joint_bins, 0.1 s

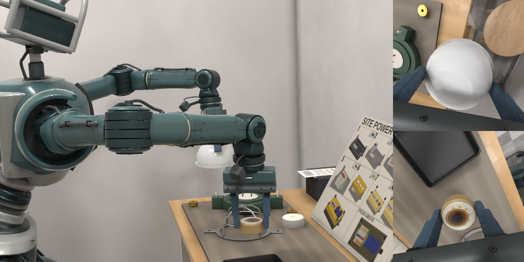R joints 115 72 -122 101 -83 81 142, 431 -404 92, 0 1 -100, -90 43 0, 53. L joints 99 35 -96 80 107 -82 36, 537 153 141, -2 -21 -98, 13 97 -21, 104. Torso joints 310. Base. Camera -58 -1662 545, 28 94 -18, 95 -29 -5

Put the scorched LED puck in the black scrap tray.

128 138 129 124 125 130 116 93 128 128 128 128 128 128 128 217 128 128 128 128
